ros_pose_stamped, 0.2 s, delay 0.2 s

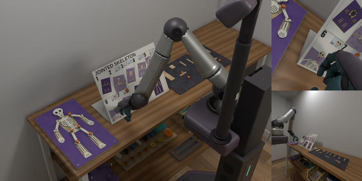R 409 297 90, 0 1 -100, 99 -16 0, 13, tips 18 27 106, 18 67 108, 6 44 74, -10 40 66, -22 39 60. Base. Camera -560 1057 1364, 57 -49 -66, -65 -76 0
pose: {position: {x: 0.4088, y: 0.2975, z: 0.0903}, orientation: {x: -0.760, y: -0.650, z: -0.004, w: 0.004}}
gripper: {position: 0.0127}
thumb: {thumb_x: 0.0176, thumb_y: 0.0274, thumb_z: 0.1064}
index: {index_x: 0.0178, index_y: 0.0666, index_z: 0.1076}
middle: {middle_x: 0.0064, middle_y: 0.0436, middle_z: 0.0742}
ring: {ring_x: -0.0101, ring_y: 0.0400, ring_z: 0.0659}
little: {little_x: -0.0217, little_y: 0.0393, little_z: 0.0597}
base: {forward: 0.0000, left: 0.0000, turn_left: 0.000}

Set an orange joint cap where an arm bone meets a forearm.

pose: {position: {x: 0.3981, y: 0.1763, z: 0.0902}, orientation: {x: -0.817, y: -0.576, z: -0.003, w: 0.004}}
thumb: {thumb_x: 0.0175, thumb_y: 0.0275, thumb_z: 0.1062}
index: {index_x: 0.0177, index_y: 0.0667, index_z: 0.1079}
middle: {middle_x: 0.0065, middle_y: 0.0437, middle_z: 0.0744}
ring: {ring_x: -0.0101, ring_y: 0.0396, ring_z: 0.0660}
little: {little_x: -0.0215, little_y: 0.0393, little_z: 0.0597}
base: {forward: 0.0000, left: 0.0001, turn_left: 0.000}
